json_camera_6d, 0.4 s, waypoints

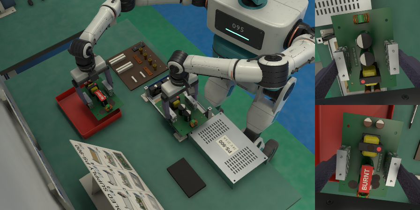R -246 -50 1481, 9 57 81, 81 -52 28, 116. L 90 7 1396, 8 58 81, -82 50 -27, 116. Base. Camera 1267, -8 -58 -81
{"right": {"position": [-0.246, -0.050, 1.481], "rotation": [-0.586, -0.630, 0.509, 0.805, -0.523, 0.280], "gripper": 0.116}, "left": {"position": [0.090, 0.007, 1.396], "rotation": [0.563, 0.647, -0.514, -0.823, 0.498, -0.274], "gripper": 0.116}, "base": [0.000, 0.000, 0.000]}

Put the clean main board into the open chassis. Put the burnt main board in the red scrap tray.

{"right": {"position": [-0.298, -0.040, 1.498], "rotation": [-0.586, -0.634, 0.505, 0.807, -0.516, 0.289], "gripper": 0.106}, "left": {"position": [0.088, -0.044, 1.432], "rotation": [0.563, 0.650, -0.511, -0.823, 0.498, -0.273], "gripper": 0.106}, "base": [0.000, 0.000, 0.000]}
